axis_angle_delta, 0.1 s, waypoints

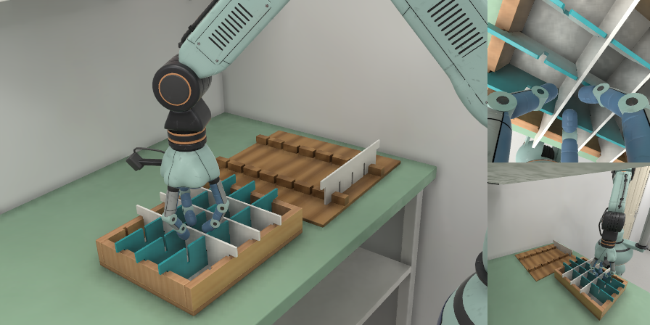R 433 195 82, 3 0 -100, 3 -100 0, 26, tips 0 -23 147, 17 11 145, -17 11 145. Base. Camera -201 767 599, 60 -67 -43, -76 -65 -5

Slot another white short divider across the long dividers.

position: -0.1 -0.7 2.3; rotation: 0.79 0.61 0.05 0.1; gripper: 4.2; thumb: 0.0 -0.1 0.0; index: 1.3 0.2 0.4; middle: -1.2 0.2 0.3
base: 0.0 0.0 0.0
